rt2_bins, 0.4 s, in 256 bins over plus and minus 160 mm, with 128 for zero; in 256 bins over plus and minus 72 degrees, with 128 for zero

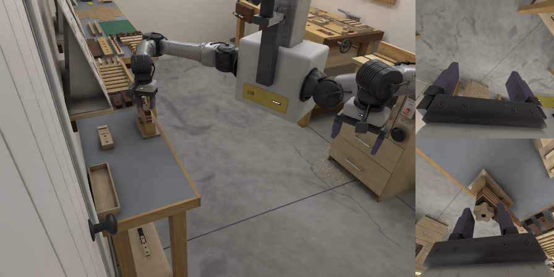R 391 -378 147, 0 0 -100, 50 -87 -1, 46. L 322 410 316, 0 0 -100, 0 -100 0, 94. Base. Camera 1080 531 784, -62 -52 -59, -65 76 2

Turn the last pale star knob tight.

0 128 128 128 128 128 128 234 128 128 128 128 128 128 0 128 128 128
